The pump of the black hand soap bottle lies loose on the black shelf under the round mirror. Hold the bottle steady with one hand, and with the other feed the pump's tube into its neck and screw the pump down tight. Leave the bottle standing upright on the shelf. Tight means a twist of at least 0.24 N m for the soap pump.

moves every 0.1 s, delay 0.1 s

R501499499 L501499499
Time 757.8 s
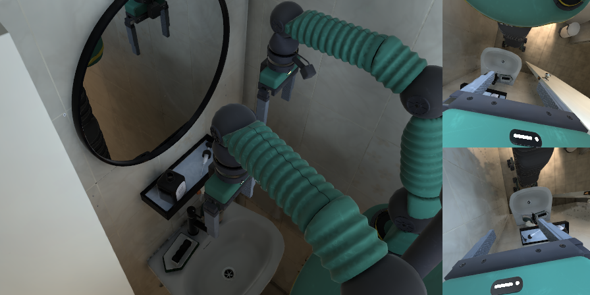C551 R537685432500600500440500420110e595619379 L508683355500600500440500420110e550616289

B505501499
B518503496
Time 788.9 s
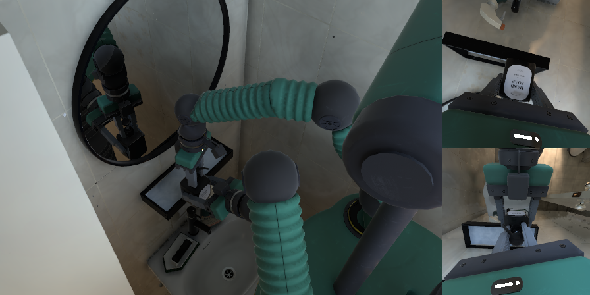C551 R485724405499600500460500408028e555628380 L483736407429543556438500421065e524633342

R500498499500529500500
R500498500500521500500
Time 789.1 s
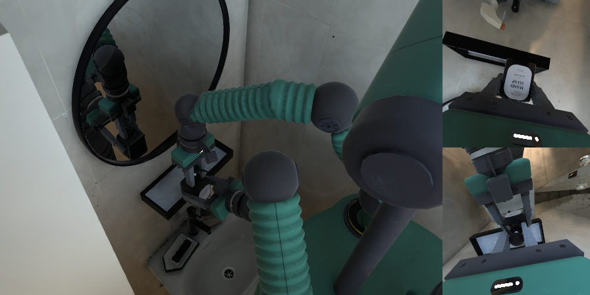C551 R485724405499600501430500429028e555628379 L483736407429543556438500421065e524633342

R501498500500518500500
R500498500500517500500
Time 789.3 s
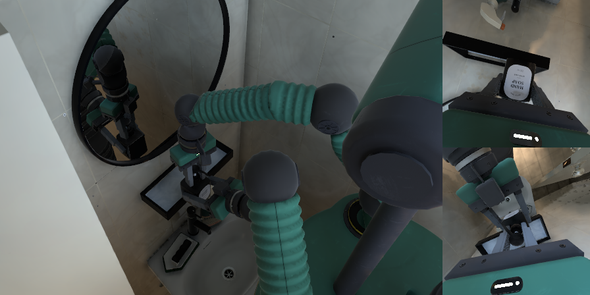C551 R485724405499600501419500441028e555628378 L483736407429543556438500421065e524633342

R500498500500517500500
R500498500500517500500
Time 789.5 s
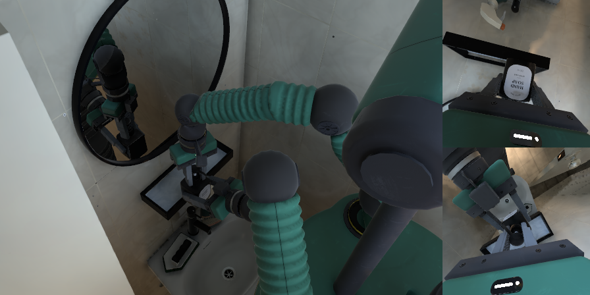C551 R485724405499600501413500451028e554628377 L483736407429543556438500421065e524633343

R501498500500517500500
R501498500500517500500
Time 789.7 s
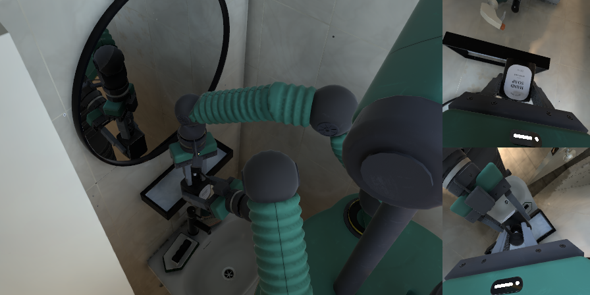C551 R485724405499600500409500459028e554629377 L483736407429543556438500421065e524633342

R501498500500517500500
R500498500500517500500
